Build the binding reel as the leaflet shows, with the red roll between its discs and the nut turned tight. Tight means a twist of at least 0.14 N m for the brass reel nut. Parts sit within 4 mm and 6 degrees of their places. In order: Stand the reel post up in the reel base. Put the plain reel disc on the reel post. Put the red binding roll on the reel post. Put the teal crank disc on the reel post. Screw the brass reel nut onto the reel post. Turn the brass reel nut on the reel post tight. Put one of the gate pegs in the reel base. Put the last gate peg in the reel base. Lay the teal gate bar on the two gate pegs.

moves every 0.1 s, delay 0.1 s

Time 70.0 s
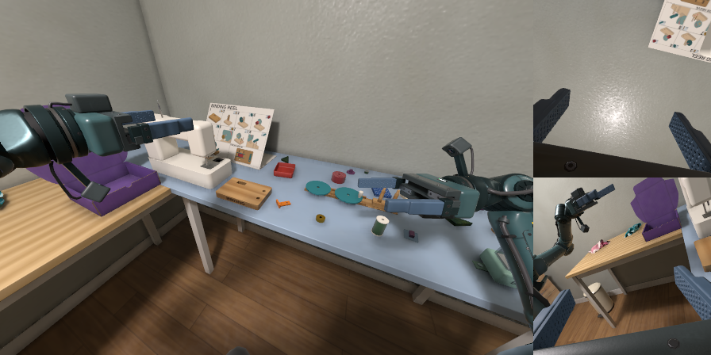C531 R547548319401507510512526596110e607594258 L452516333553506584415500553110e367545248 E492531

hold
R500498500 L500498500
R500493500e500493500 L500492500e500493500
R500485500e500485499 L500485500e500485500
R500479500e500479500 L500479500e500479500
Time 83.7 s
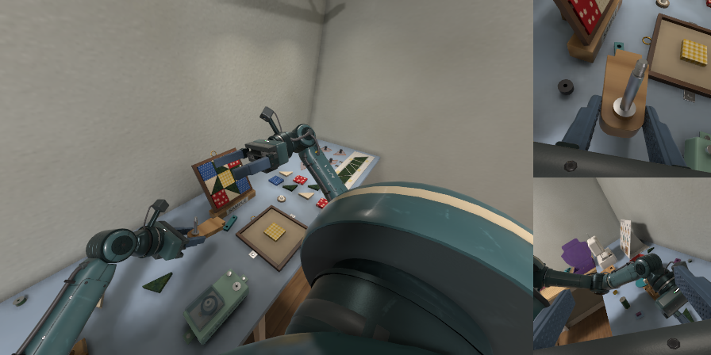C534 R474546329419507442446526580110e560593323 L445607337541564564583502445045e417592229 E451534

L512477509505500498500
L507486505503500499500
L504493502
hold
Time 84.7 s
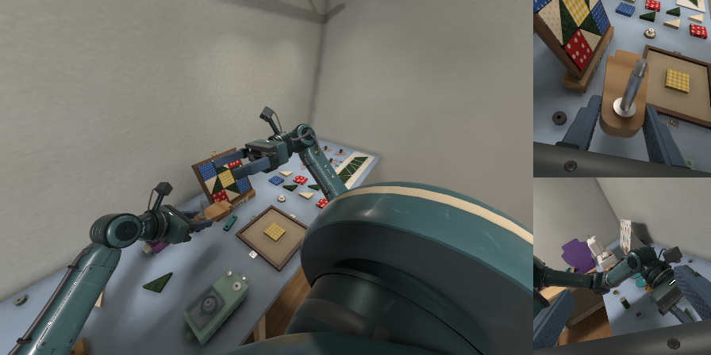C534 R474546329419507442446526580110e560593322 L450596341543559568583503445045e418590233 E451534

B496520516
B495525521
B494529525
B493531527
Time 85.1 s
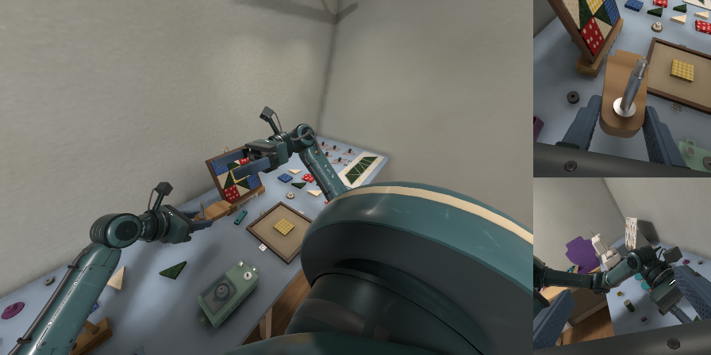C534 R474546329419507442446526580110e560593322 L450596341543559568583503445045e418590233 E451534

B493533529
B492535531
B492536531
B492535530
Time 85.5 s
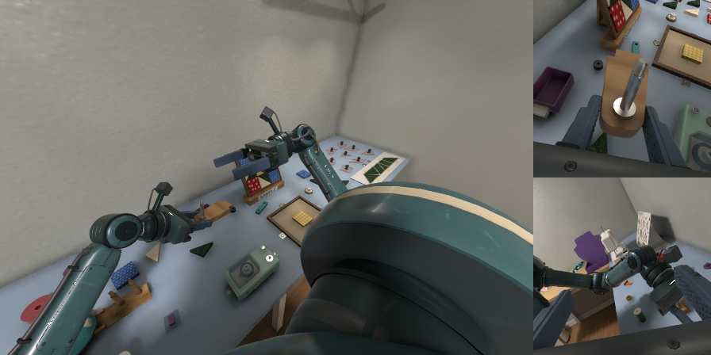C534 R474546329419507442446526580110e560593322 L450596341543559569583503445045e418590233 E451534

B492534529
B493531527
B494529525
B495524521
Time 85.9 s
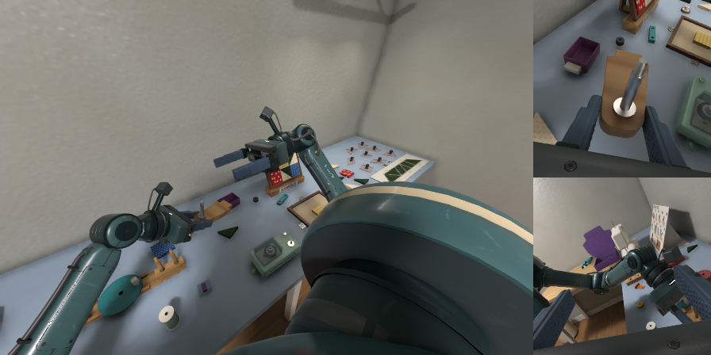C534 R474546329419507442446526580110e558593322 L450596341543559569583503445045e417590230 E451534

B496519517
B497514512
B498509508
hold
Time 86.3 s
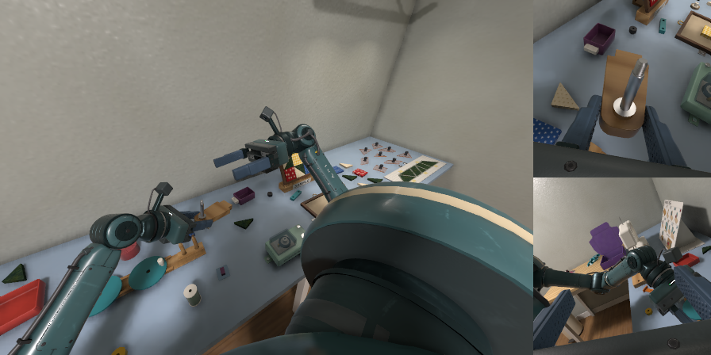C534 R474546329419507442446526580110e559593322 L450596341543559569583503445045e418590232 E451534

hold
hold
E507501
E528503
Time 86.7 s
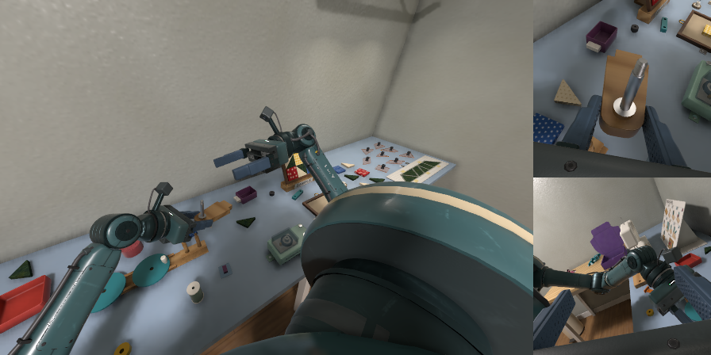C534 R474546329419507442446526580110e560593322 L450596341543559569583503445045e418590233 E451534

E557506
E590509
E618512
E640514
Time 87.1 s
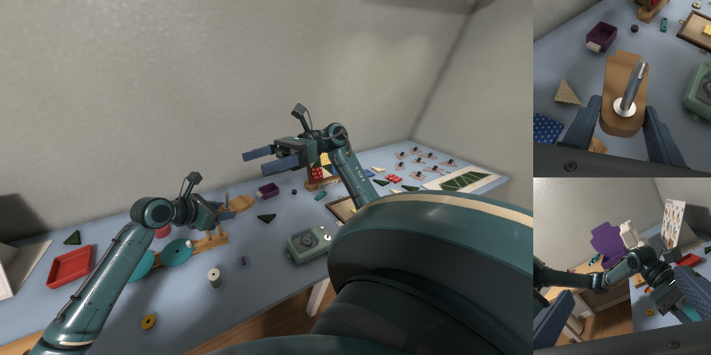C536 R494546332409507460463526589110e577592309 L473596348556559559571503430045e421589248 E463536

E653516
E656516
E650515
E634513
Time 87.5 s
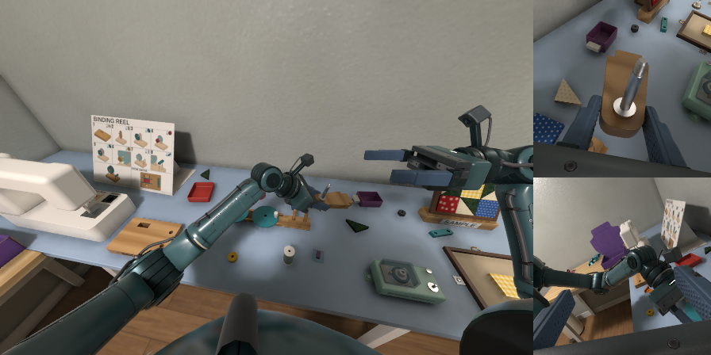C539 R557544314402507521522526594110e610591247 L549594340580559515516503401045e448588290 E499539

E610511
E577508
E544505
hold
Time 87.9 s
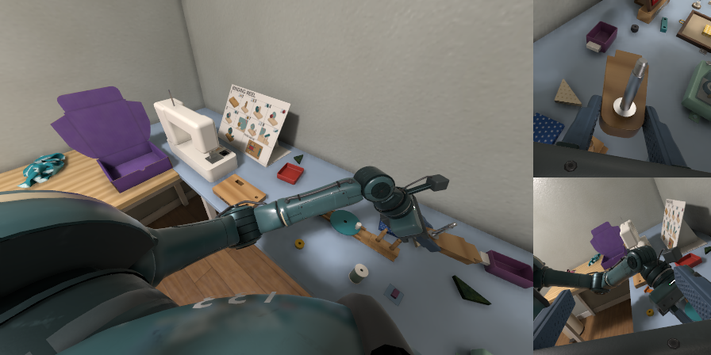C542 R591543275425507566566526571110e605590190 L597593301577559474465503406045e485587307 E528542

hold
hold
hold
hold
hold
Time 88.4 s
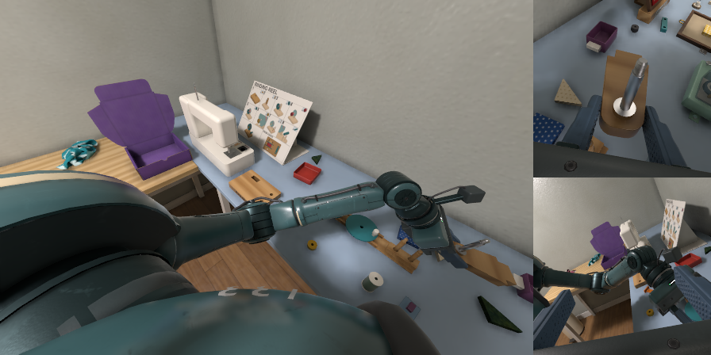C543 R594543268430507571570526566110e602590182 L602593293574559468459503409045e491586308 E532543

L495500503496497501500
L489500507492493502500
L481499512486487503500
L473498517479482505500
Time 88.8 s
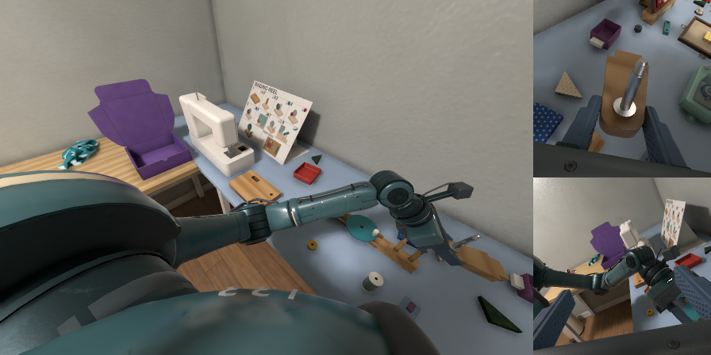C543 R594543268430507571570526566110e602590182 L599593296576558469466495406045e488588308 E532543

L464499522472477507500
L458500527468472508500
L456500528467470508500
L455499529467470508500
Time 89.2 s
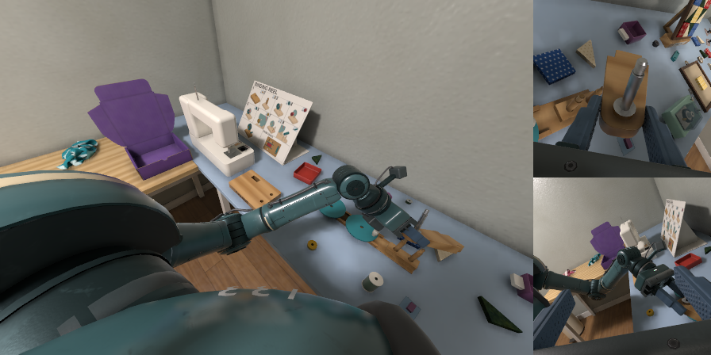C543 R594543268430507571570526566110e602590182 L583593306581554475503454411045e475597306 E532543

L455499529466469507500e469519482
L455500530466469506500e472517480
L455501530467469506500e474514480
L454500530467469506500e478511481
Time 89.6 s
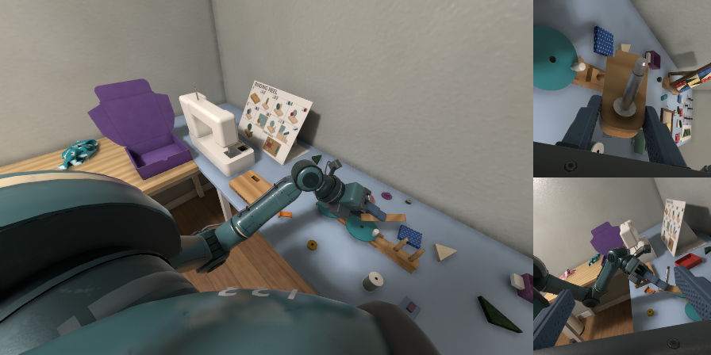C543 R594543268430507571570526566110e602590182 L563593319584552486541421455045e461605299 E532543

L454501530468468505500
L454501531468467504500
L454501531469467502500
L454501531470467501500
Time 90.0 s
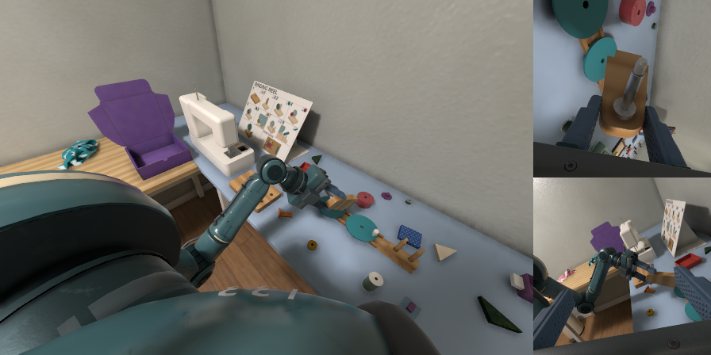C543 R594543268430507571570526566110e602590182 L543593331584554502553417519045e453609292 E532543

L454501530470466501500
L454501530471465500500e502504488
L454501531472465499500e505503490
L453501531473465497500e506502495
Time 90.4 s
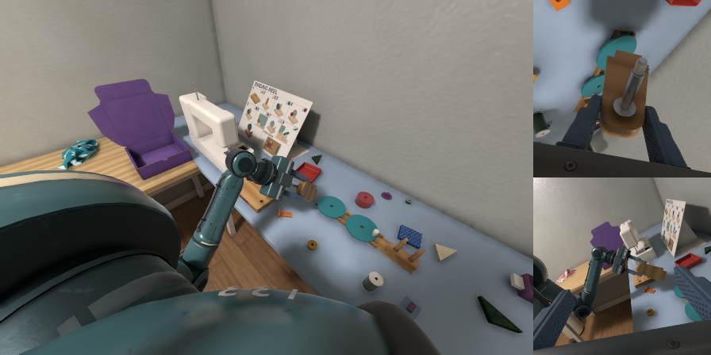C543 R594543268430507571570526566110e602590182 L522594344579559519528438574045e450611285 E532543

L453501530474465496500e507501497
L452502531475463496500
L453501531477463495500
L454501530479464494500
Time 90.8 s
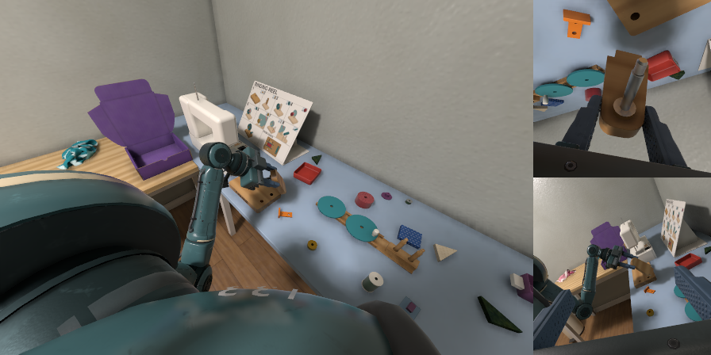C543 R594543268430507571570526566110e602590182 L501595357568564535479471593045e452611284 E532543

L459501526482467494500
L466501521486473495500
L476501515490481497500
L486500510494488498500
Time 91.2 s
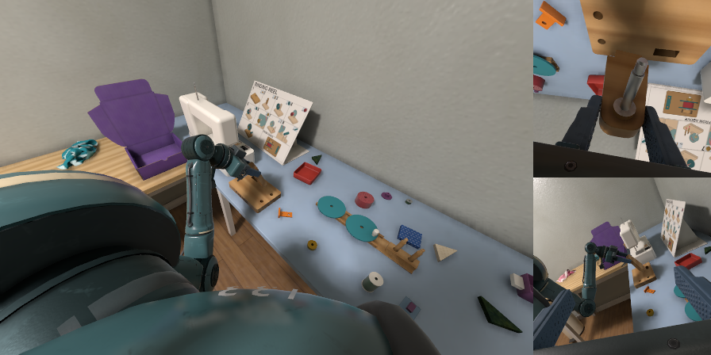C543 R594543268430507571570526566110e602590182 L485595366556569546441495580045e456610287 E532543

L494500505497494499500
hold
hold
L500499500
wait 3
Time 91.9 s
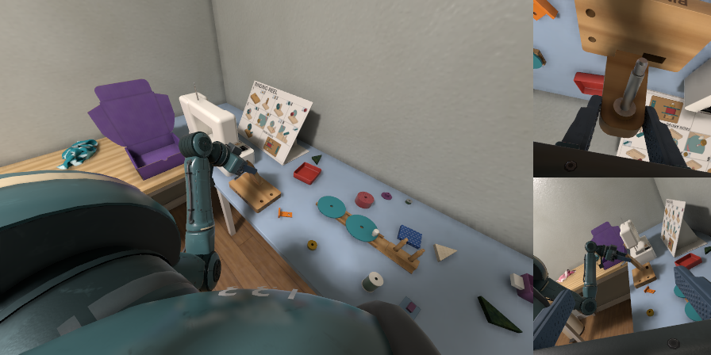C543 R594543268430507571570526566110e602590182 L481595369552571548432501573045e457609289 E532543

L499499500
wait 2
L500500500
hold
L500499502500500501500
L499497506498500503500
L498493512496499506500
L497490519493499510500
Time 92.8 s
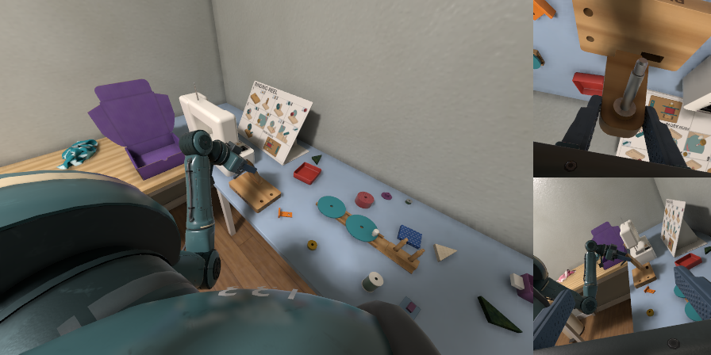C543 R594543268430507571570526566110e602590182 L481595369552571548432500573045e457609292 E532543

L496490522491499511500
L496494522491498511500
L496501518494499509500
L497507511496499506500
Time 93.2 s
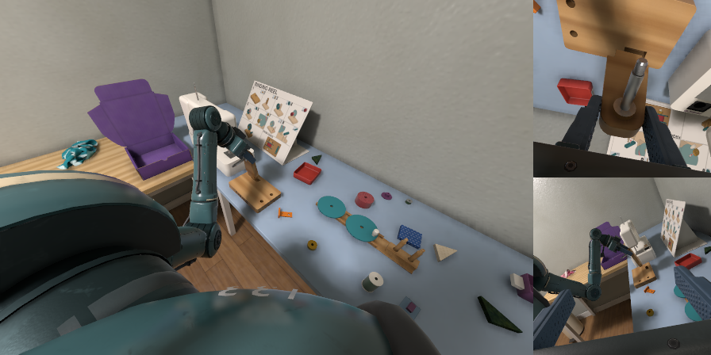C543 R594543268430507571570526566110e602590182 L480591378538584538431499572045e456600307 E532543

L498510505
L500509502
L501506500
hold
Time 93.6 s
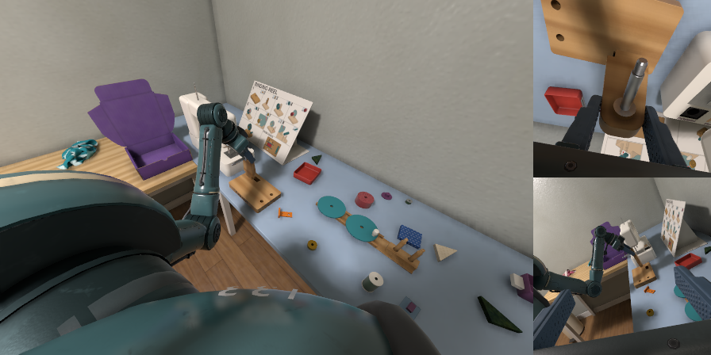C543 R594543268430507571570526566110e602590182 L479595382534587535430498572045e455599309 E532543

hold
L500500500
hold
L501501501
L505501504499500500500
L509503508e501496506
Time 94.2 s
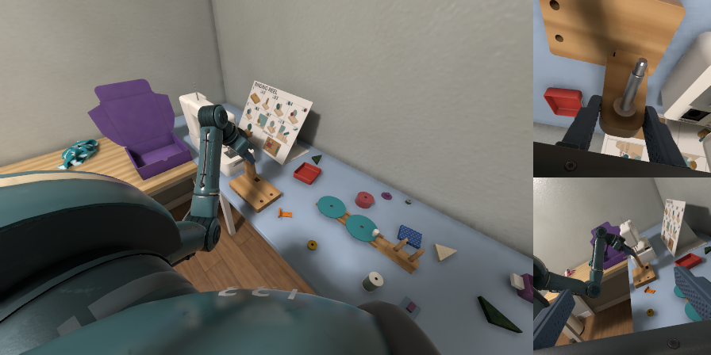C543 R594543268430507571570526566110e602590182 L479596382534587535430498572045e455599309 E532543

L512506511499501500500
L511507510
L508506506
L504504503500500500500
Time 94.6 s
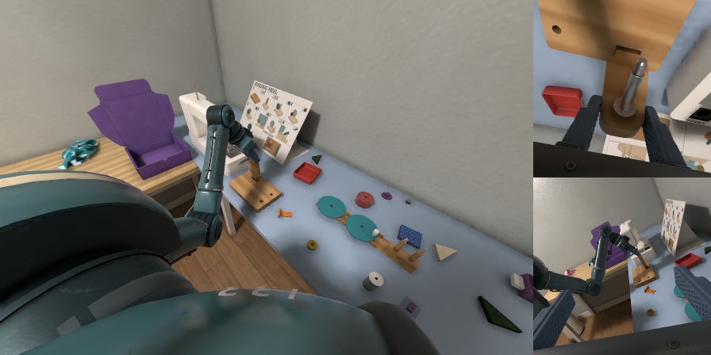C543 R594543268430507571570526566110e602589182 L484598386534588533431499572045e456598311 E532543

hold
hold
hold
L500501500
L500504500500499500500
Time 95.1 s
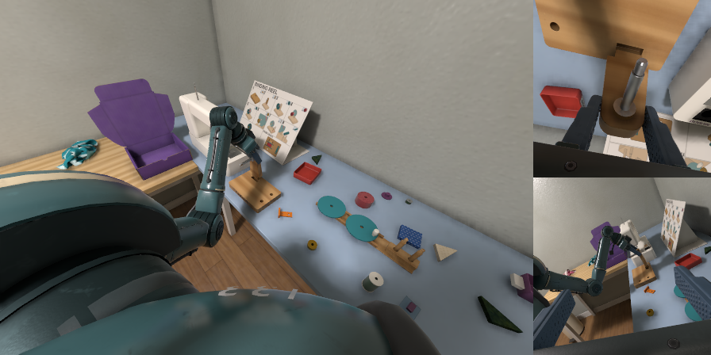C543 R594543268430507571570526566110e602589182 L485599387534588533431499572045e457598311 E532543

L499505500
L499505500
L500506500
L500507500
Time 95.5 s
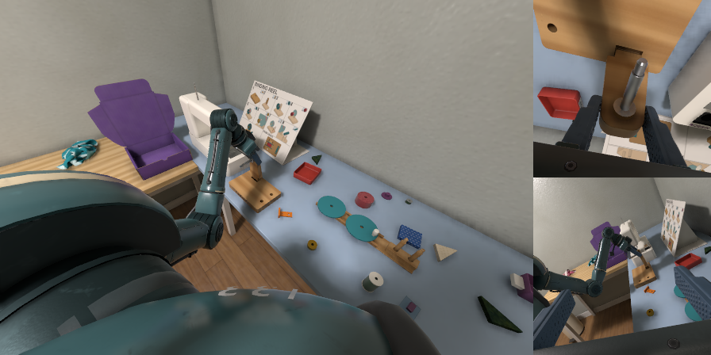C543 R594543268430507571570526566110e602589182 L484601387534588534430499572045e457598310 E532543

L500500500500500500500
hold
hold
hold
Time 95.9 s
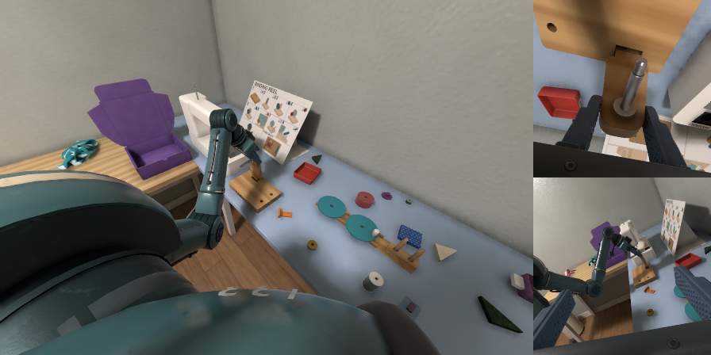C543 R594543268430507571570526566110e602590182 L484601387534588534430499572045e457598310 E532543

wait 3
L499502500
L499504500499500501500
L500507500
L500509500
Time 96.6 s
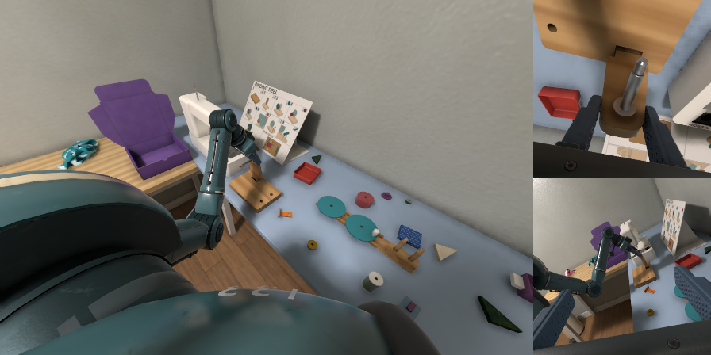C543 R594543268430507571570526566110e602590183 L484601387534588534430500572045e457599310 E532543

L500500501500500500500
hold
L501500501
hold
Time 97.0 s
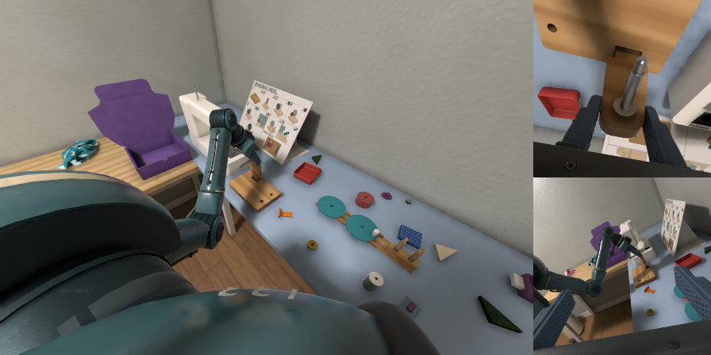C543 R594543268430507571570526566110e602590182 L484601387534588533430500572045e457598310 E532543

hold
hold
L500498500500500501500
L500496500
L500495500
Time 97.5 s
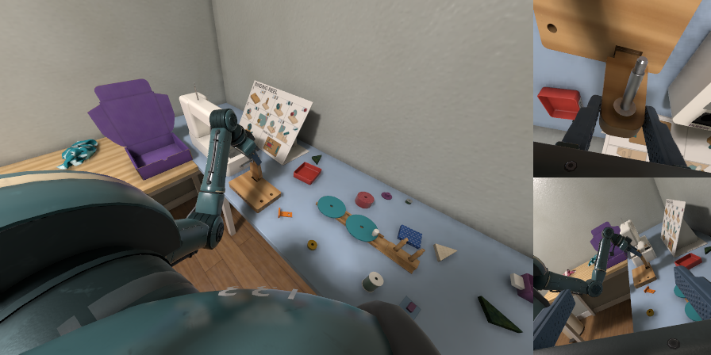C543 R594543268430507571570526566110e602589182 L484601387534588533430499572045e457598310 E532543

L500495500
hold
L500498500
hold
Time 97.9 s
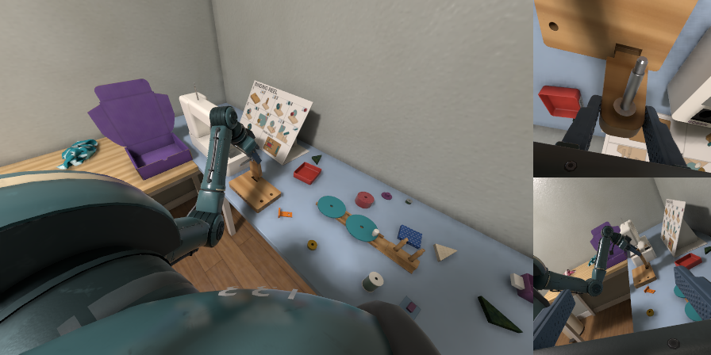C543 R594543268430507571570526566110e602589182 L484599387533588533430499572045e457598311 E532543

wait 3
L501500500
hold
L501500500
hold
hold
L500501500
L500503499
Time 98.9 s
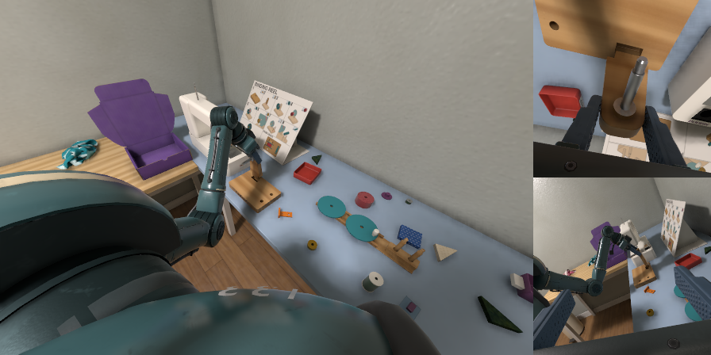C543 R594543268430507571570526566110e602590182 L485599387533588534430499572045e457598311 E532543

L500505499
L500506500
L500506500
L500506499
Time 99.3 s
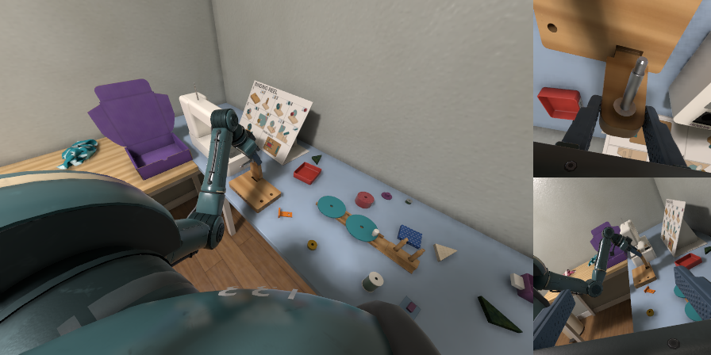C543 R594543268430507571570526566110e602590183 L485601387534588534430499572045e457598310 E532543

L500509499
L500500501
L501500501
L501500501500500500500
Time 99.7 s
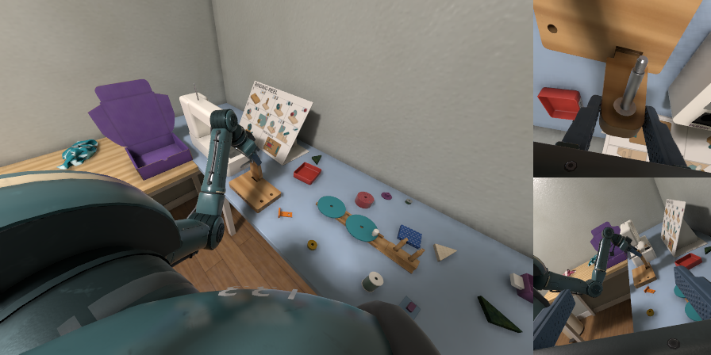C543 R594543268430507571570526566110e602589182 L485601387534588534430499572045e457599310 E532543

hold
hold
hold
L500501499
L500503499
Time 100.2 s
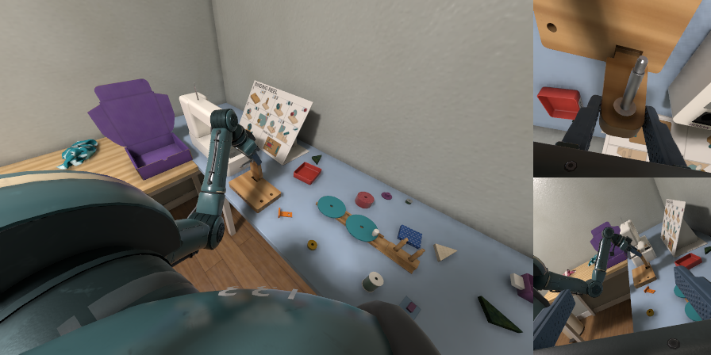C543 R594543268430507571570526566110e602590182 L485601387534588534430499572045e457598310 E532543

L501505499499501500500
L501508499
L501510499
L500500501500500500500
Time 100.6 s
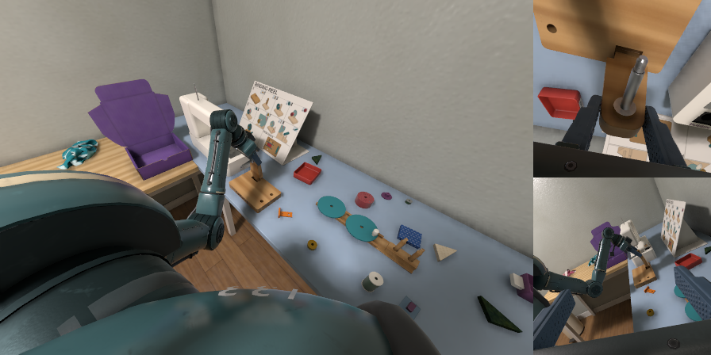C543 R594543268430507571570526566110e602590183 L484601387534587534431499572045e457599310 E532543

L501500501499500500500
hold
hold
hold
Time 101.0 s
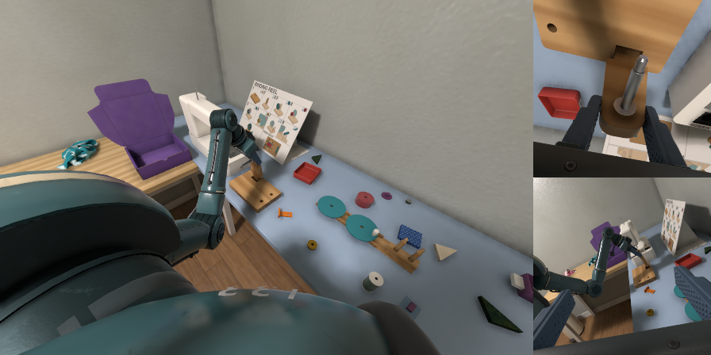C543 R594543268430507571570526566110e602589182 L484601387534588534430500572045e457598310 E532543

hold
L501498499
L500494498
L494490494
L488488490500500501500
L487489489
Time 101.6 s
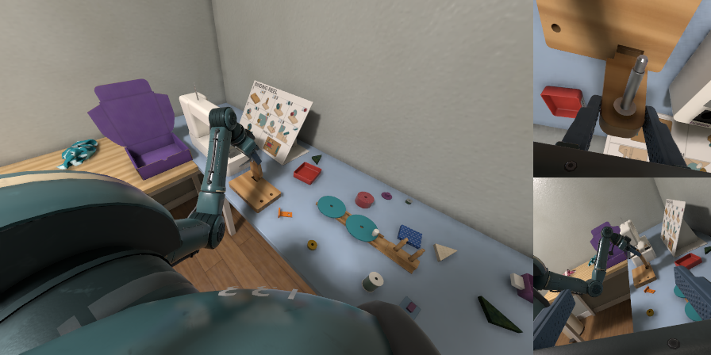C543 R594543268430507571570526566110e602589182 L484599386534588534431500572045e457598310 E532543

L489492491
L493496494
hold
L500499500
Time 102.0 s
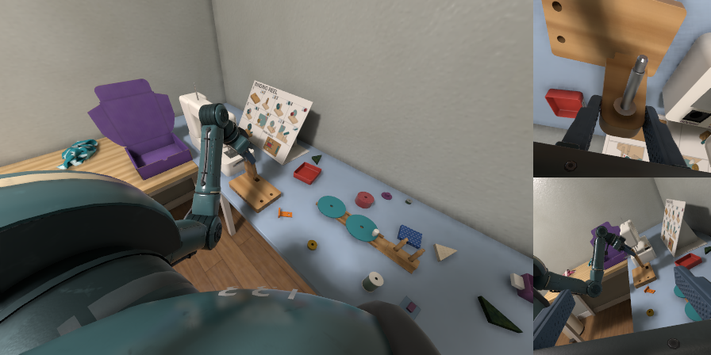C543 R594543268430507571570526566110e602589182 L479595382534588533431499572045e456599309 E532543

hold
hold
hold
L502500502499500500500
L504501504499500501500
